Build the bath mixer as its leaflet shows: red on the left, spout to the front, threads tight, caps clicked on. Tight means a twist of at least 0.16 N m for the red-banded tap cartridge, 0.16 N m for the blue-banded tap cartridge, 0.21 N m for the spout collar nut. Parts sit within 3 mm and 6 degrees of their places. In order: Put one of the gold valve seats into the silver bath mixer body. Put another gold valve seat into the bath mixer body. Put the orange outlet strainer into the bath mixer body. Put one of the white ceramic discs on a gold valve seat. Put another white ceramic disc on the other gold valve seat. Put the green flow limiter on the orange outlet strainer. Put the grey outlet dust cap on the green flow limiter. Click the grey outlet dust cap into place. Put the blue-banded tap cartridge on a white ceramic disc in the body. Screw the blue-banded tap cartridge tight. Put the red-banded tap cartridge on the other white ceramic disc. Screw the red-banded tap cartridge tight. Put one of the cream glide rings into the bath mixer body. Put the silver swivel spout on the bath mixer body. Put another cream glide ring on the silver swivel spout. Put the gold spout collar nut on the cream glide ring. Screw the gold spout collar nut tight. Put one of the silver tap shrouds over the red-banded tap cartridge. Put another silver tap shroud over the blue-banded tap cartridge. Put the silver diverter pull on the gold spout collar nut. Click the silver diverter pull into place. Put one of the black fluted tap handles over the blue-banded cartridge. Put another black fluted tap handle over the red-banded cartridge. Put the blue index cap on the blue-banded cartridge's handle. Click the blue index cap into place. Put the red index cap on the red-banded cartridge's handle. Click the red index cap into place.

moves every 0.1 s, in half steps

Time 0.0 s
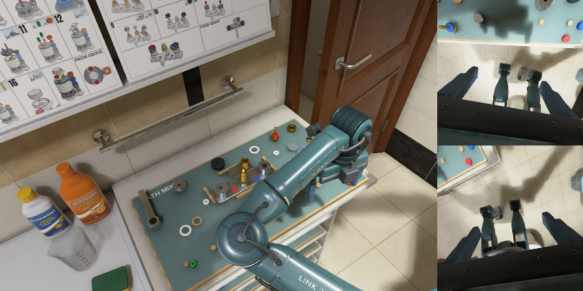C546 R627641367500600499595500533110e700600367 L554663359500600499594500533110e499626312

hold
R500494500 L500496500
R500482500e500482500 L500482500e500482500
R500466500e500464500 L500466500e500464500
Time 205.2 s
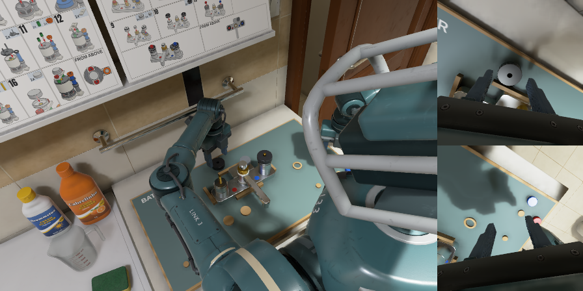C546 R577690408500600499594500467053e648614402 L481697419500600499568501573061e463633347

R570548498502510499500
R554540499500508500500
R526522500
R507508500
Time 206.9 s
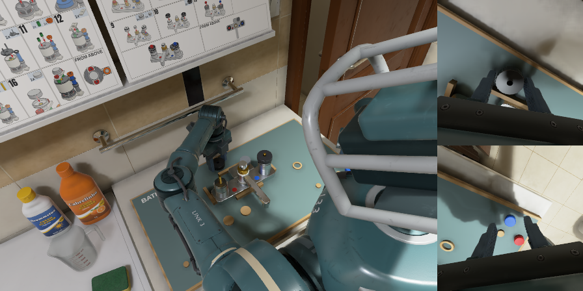C546 R589698407500600500592499461044e659622394 L481704419499600499568501573047e465636348

L500500500500500500460
L500500500500500500490
L500500500500500500490
R500502500 L500496500500500500490
R500512500 L500478496
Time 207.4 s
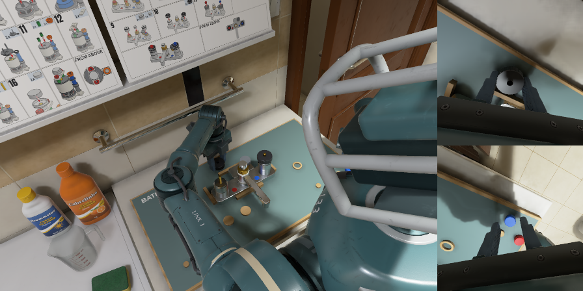C546 R589698407500600500592500461035e659622394 L481703419499600499568502573042e465636348

R499524498 L501454487
R499524498 L502432470
R500518500 L503420453
R500510500 L505420437
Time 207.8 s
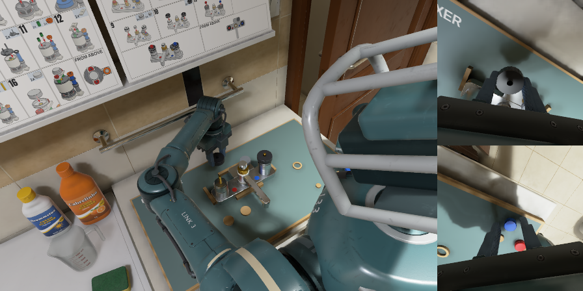C546 R589703407501600500592499461035e657622395 L482690413499600499568501573042e457629343

L509426428e443456455
L508438419
L508452415499500498500
L507476425
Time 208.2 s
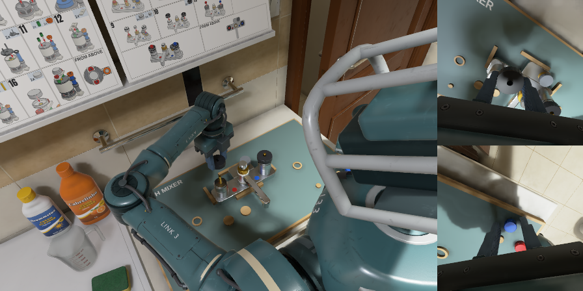C546 R589704407500600500592499461035e657623395 L484676396500600500568501573042e445622332

L506498442
L504504469
L501502490
hold
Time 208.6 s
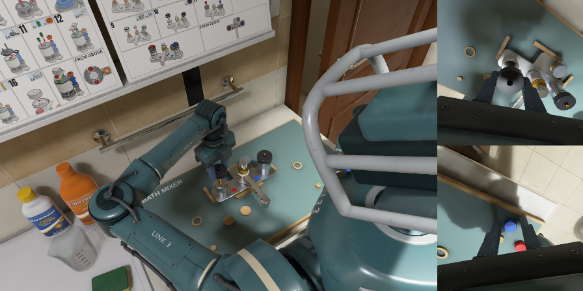C546 R589704407500600500592499461035e657623395 L485676389500600499568501573042e441622328

hold
L500506500
L500512500500498500500
L500514500500488500500
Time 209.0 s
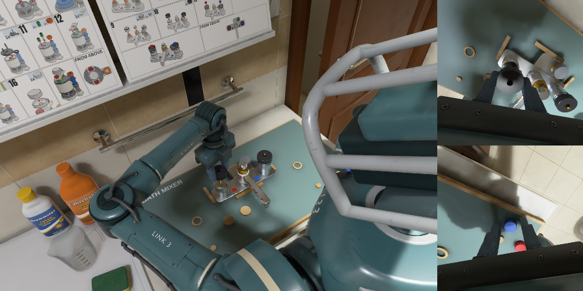C546 R589704407500600500592499461035e657623395 L485678389500600499566501575042e441623328

L500512500501478502500
L500514500501474502500
L500520500500474500500
L500526500499478498500
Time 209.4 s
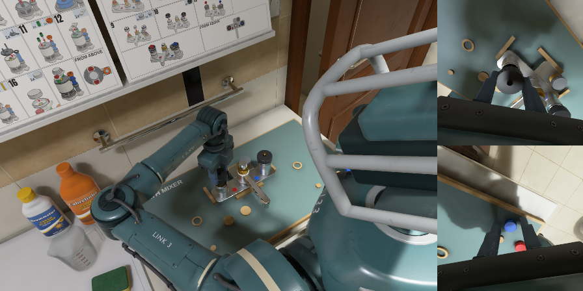C546 R589704407500600500592499461035e657623395 L485682388500600499551501586042e441624328

L500526500500484500500
L500522500
L500516500500498500500
L500508500
